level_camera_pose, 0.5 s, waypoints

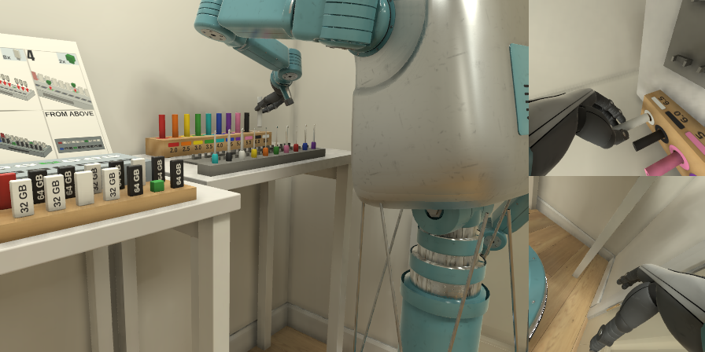R 533 540 1109, 0 100 0, -61 -1 80, 96, tips 15 -12 123, 21 106 124, 4 106 125. L -10 39 1312, -71 54 44, -54 -1 -84, 10, tips 15 -34 124, 24 -60 125, 6 -59 125. Base. Camera 962, 0 19 98, 100 -2 0
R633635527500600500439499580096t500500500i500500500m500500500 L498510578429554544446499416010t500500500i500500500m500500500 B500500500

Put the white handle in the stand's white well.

L497511579428553545446498416000t501490497i499504499m500506497
